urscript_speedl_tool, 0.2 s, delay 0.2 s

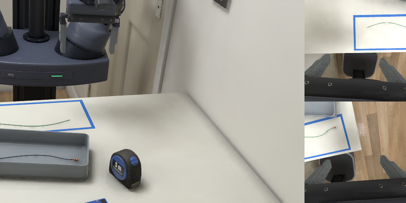R -479 450 923, 0 100 0, -97 0 -23, 110. L -97 446 1051, 0 100 0, -97 0 -26, 110. Camera 616, 7 48 88, 99 -14 0

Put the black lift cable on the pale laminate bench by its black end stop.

speedl(in_tool([0.000, 0.000, 0.000, 0.00, 0.00, 0.00]), a=5) # right
rq_move(0) # right
speedl(in_tool([0.119, 0.034, 0.031, 0.00, 0.03, -0.70]), a=5) # left
rq_move(93) # left
